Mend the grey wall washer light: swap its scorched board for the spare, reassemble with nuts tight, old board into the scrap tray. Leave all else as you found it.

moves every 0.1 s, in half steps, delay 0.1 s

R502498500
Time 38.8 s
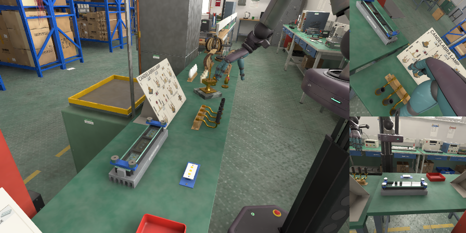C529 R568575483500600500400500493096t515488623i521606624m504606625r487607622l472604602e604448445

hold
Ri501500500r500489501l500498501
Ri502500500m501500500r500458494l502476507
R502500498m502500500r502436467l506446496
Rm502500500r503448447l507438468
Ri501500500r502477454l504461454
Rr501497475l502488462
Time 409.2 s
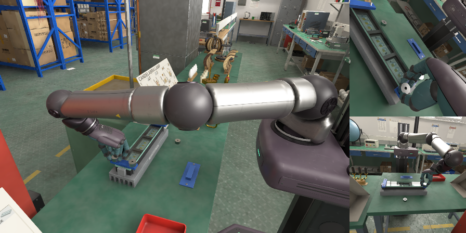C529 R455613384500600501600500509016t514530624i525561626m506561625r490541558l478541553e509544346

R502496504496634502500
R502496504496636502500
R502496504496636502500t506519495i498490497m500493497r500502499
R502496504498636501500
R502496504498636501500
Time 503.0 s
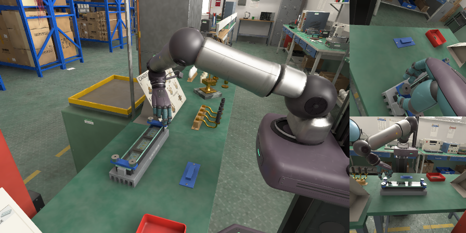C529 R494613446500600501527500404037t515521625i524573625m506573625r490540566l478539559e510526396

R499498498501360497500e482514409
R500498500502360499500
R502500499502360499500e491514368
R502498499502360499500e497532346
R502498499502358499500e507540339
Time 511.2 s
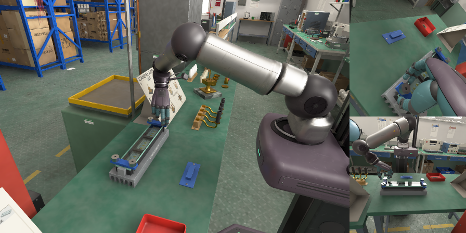C529 R494613446500600501515501401038t515520624i524573625m506573625r490540566l479539560e511523398

R502500499500368500500
R500498500500368500500
R500498500501368497500
R502500499501368497500e491508384
R501500497502368499500e492528358
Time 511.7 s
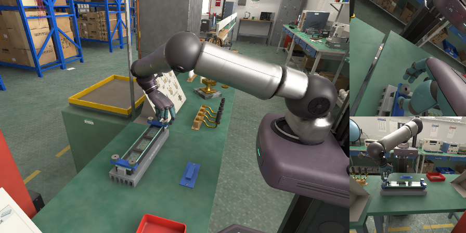C529 R493613446499600500590501457038t515520624i524573625m506573625r490540566l479539560e507527385

R502500499502368499500e501538344
R502496499502368499500e513530346
R503496501503368501500e525514360
R503496501503368501500
R503498501503368501500
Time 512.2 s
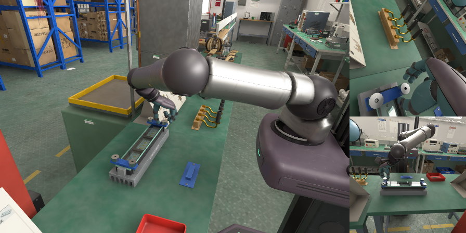C529 R493613446500600499586501550038t515520624i524573625m506573625r490540566l479539560e508531355

R503498501503368501500
R504500503501368502500
R505500502501374502500
R505498502504412503500
R502494499505452504500
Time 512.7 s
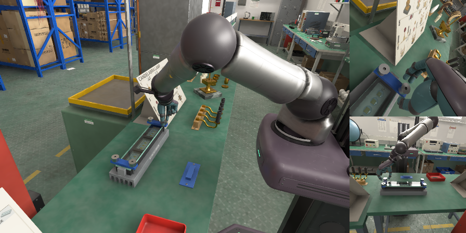C529 R493614446501600498507502600038t515520624i524573625m506573626r490540566l479539560e517511351

hold
hold
hold
hold
R504500503500502500500t500504500i500495500m500495500
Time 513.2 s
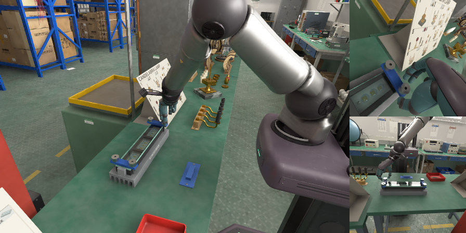C529 R493613446500600500486500599038t515520624i524573625m506573625r490540566l479539560e521501357

hold
R504500503500502500500t500504500i500495500m500494500
Rt500504500i500495500m500494500
R503498501500502500500i500495500m500494500
Rt500503500i500495500m500494500
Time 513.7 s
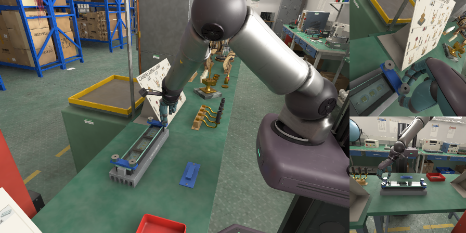C529 R493613446500600500487500599026t515526624i524566625m506566626r490540566l479539560e521502357

R503498501500502500500t500504500i500495500m500494500
R503500501498510501500t500504500i500495500m500497500
R503502501498544501500t500501500i500499500m500498499
R503500501500584500500t500505499i499498499m500497498r500500499l500500499
R500500500502614499500t501508498i499497499m500496498r500500497l500500497
